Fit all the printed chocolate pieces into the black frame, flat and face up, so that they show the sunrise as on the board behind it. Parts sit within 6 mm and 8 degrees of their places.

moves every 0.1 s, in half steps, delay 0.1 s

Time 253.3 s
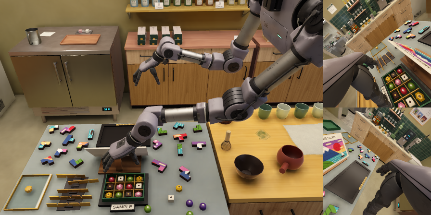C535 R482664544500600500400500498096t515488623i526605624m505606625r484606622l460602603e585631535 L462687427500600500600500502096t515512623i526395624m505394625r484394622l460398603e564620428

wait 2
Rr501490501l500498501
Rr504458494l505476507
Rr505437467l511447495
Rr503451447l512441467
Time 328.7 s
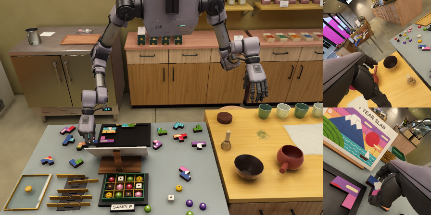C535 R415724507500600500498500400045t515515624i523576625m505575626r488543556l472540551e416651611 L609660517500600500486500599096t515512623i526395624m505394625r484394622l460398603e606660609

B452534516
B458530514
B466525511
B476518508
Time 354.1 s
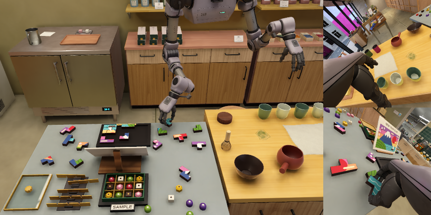C535 R504724541500600500433500426045t515516624i523576625m505576625r488542556l472539551e506665640 L680660585500600500470500595096t515512623i526395624m505394625r484394622l460398603e661660671

R395500494500464500500
R395500494500466500500
R395500494500466500500
R395500494500464500500
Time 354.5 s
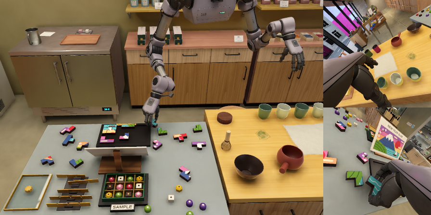C535 R483724539500600500454500411045t515516624i523576625m505576625r488542556l472539551e480655640 L680660585500600500470500595096t515512623i526395624m505394625r484394622l460398603e661660671

R398498495499464498500
R396500496499464498500
R396500496500466500500
R395500494500466500500
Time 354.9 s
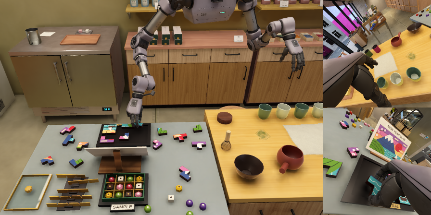C535 R461724538501600500478501402045t515516624i523576625m505576625r488542556l472539551e461642636 L680660585500600500470500595096t515512623i526395624m505394625r484394622l460398603e661660671

R401500492498466501500
R421506495498474501500
R448512497500482500500
R476510498
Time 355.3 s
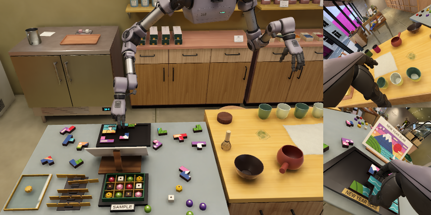C535 R443725537500600500499500400045t515516624i523576625m505576625r488542556l472539551e455634629 L680660584500600500470500595096t515512623i526395624m505394625r484394622l460398603e661660671

R492504499500496500500
hold
hold
hold
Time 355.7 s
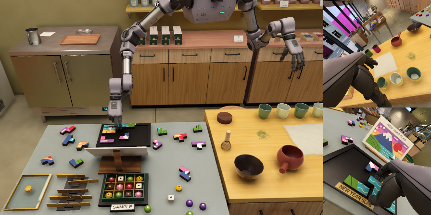C535 R441726537500600500502500400045t515516624i523576625m505576625r488542556l472539551e455634628 L680660585500600500470500595096t515512623i526395624m505394625r484394622l460398603e661660671

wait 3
R502502499
R502504499501500502500
R500506500
R500506500
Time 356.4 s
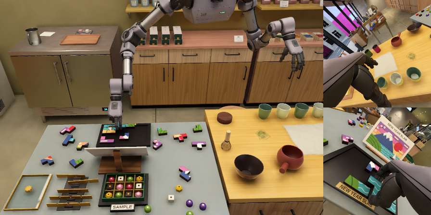C535 R441726537500600500502500400045t515516624i523576625m505576625r488542556l472539551e456635628 L680660585500600500470500595096t515512623i526395624m505394625r484394622l460398603e661660671

R500506500
R500508500
R500510503
R500512503
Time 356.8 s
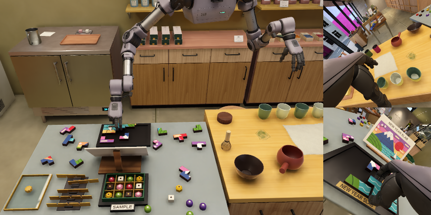C535 R441728537500600500502500400045t515516624i523576625m505576625r488542556l472539551e457636628 L680660585500600500470500595096t515512623i526395624m505394625r484394622l460398603e661660671

R500512503
R500510500
hold
hold
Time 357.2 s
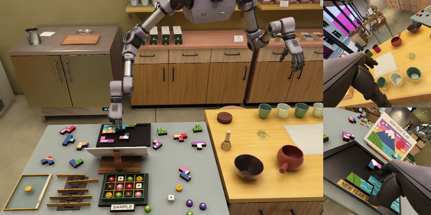C535 R441730537500600500502500400045t515516624i523577625m505576625r488542556l472539551e458638627 L680660585500600500470500595096t515512623i526395624m505394625r484394622l460398603e661660671

hold
R498500501
hold
R497500500
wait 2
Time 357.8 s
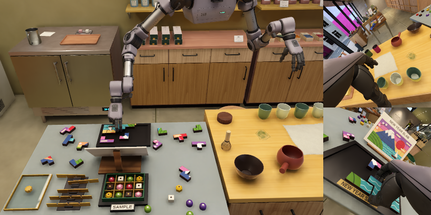C535 R441730537500600500502500400045t515516624i523577625m505576625r488542556l472539551e458638627 L680660585500600500470500595096t515512623i526395624m505394625r484394622l460398603e661660671

R500500500
Rt500507499i500496500m500496499l500501499
R500502500t500502500i500499500m500499500l500501500
Rt500499500i500501500m500501500l500499500
Rl500499501
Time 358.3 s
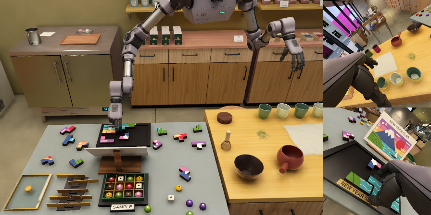C535 R441730537500600500502500400047t515515624i523577625m505577626r488542556l472540551e458638627 L680660585500600500470500595096t515512623i526395624m505394625r484394622l460398603e661660671

Rt500499500i500501500m500501500
Rt500499500i500501500m500501500
Rt500497500i500503500m500503500
R500498500
